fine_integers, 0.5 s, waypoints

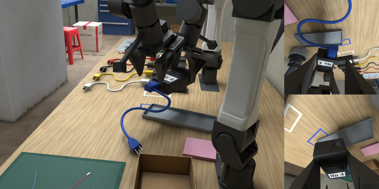R 174 -21 898, 24 22 -94, -83 56 -8, 60. L 264 97 930, -22 -43 -88, 82 -56 7, 68. Camera 205 775 1172, 10 -91 -40, -99 -12 3
17365,-2113,89785,-13396,24748,1186,5981,26427,9718,93041,24818,12801,-5880,6800

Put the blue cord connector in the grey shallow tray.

17351,-2110,89782,-13395,24750,1185,4972,25601,7897,90626,24609,12308,-6057,6584
